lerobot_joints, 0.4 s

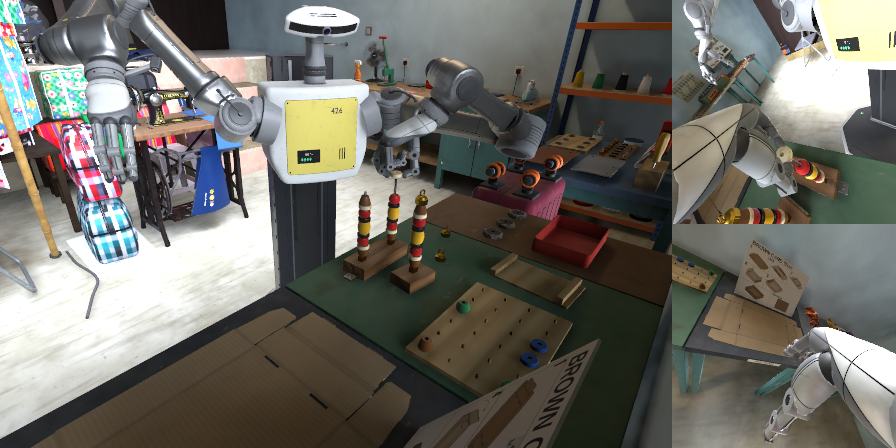R joints 29 147 -46 117 -33 33 162, 423 -473 1079, 0 0 -100, 100 0 0, 104, tips 9 -10 133, 25 112 135, 7 113 135, -11 113 131. L joints 69 52 -33 127 115 -83 -17, 455 66 1006, 0 0 -100, 31 95 0, 12, tips 16 -31 122, 18 -71 123, 7 -47 75, -11 -45 66. Torso joints 587. Base. Camera 1205 -360 1305, -84 31 -44, 34 94 1
{"right_j1.pos": 29.4, "right_j2.pos": 146.7, "right_j3.pos": -46.3, "right_j4.pos": 117.4, "right_j5.pos": -32.9, "right_j6.pos": 33.4, "right_j7.pos": 162.4, "right_grip.pos": 100, "right_thumb_x.pos": 8.8, "right_thumb_y.pos": -10.0, "right_thumb_z.pos": 133.1, "right_index_x.pos": 24.9, "right_index_y.pos": 112.3, "right_index_z.pos": 134.9, "right_middle_x.pos": 6.5, "right_middle_y.pos": 112.7, "right_middle_z.pos": 135.3, "right_ring_x.pos": -11.4, "right_ring_y.pos": 113.1, "right_ring_z.pos": 131.3, "left_j1.pos": 68.8, "left_j2.pos": 51.8, "left_j3.pos": -33.1, "left_j4.pos": 127.0, "left_j5.pos": 115.0, "left_j6.pos": -82.8, "left_j7.pos": -17.0, "left_grip.pos": 12, "left_thumb_x.pos": 16.4, "left_thumb_y.pos": -30.9, "left_thumb_z.pos": 122.2, "left_index_x.pos": 17.7, "left_index_y.pos": -71.5, "left_index_z.pos": 123.5, "left_middle_x.pos": 7.1, "left_middle_y.pos": -47.3, "left_middle_z.pos": 75.2, "left_ring_x.pos": -10.6, "left_ring_y.pos": -44.5, "left_ring_z.pos": 66.5, "t1.pos": 586.5, "forward.pos": 0.0, "left.pos": 0.0, "turn_left.pos": 0.0}

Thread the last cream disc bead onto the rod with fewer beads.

{"right_j1.pos": 29.3, "right_j2.pos": 146.7, "right_j3.pos": -46.2, "right_j4.pos": 117.4, "right_j5.pos": -32.9, "right_j6.pos": 33.3, "right_j7.pos": 162.4, "right_grip.pos": 100, "right_thumb_x.pos": 8.8, "right_thumb_y.pos": -9.9, "right_thumb_z.pos": 133.1, "right_index_x.pos": 24.9, "right_index_y.pos": 112.2, "right_index_z.pos": 134.9, "right_middle_x.pos": 6.5, "right_middle_y.pos": 112.7, "right_middle_z.pos": 135.4, "right_ring_x.pos": -11.4, "right_ring_y.pos": 113.0, "right_ring_z.pos": 131.4, "left_j1.pos": 68.3, "left_j2.pos": 51.8, "left_j3.pos": -33.3, "left_j4.pos": 127.2, "left_j5.pos": 114.7, "left_j6.pos": -82.6, "left_j7.pos": -17.2, "left_grip.pos": 8, "left_thumb_x.pos": 15.5, "left_thumb_y.pos": -33.1, "left_thumb_z.pos": 122.1, "left_index_x.pos": 17.6, "left_index_y.pos": -68.9, "left_index_z.pos": 122.7, "left_middle_x.pos": 7.1, "left_middle_y.pos": -47.3, "left_middle_z.pos": 75.5, "left_ring_x.pos": -10.6, "left_ring_y.pos": -44.5, "left_ring_z.pos": 66.4, "t1.pos": 586.5, "forward.pos": 0.1, "left.pos": 0.0, "turn_left.pos": 0.0}
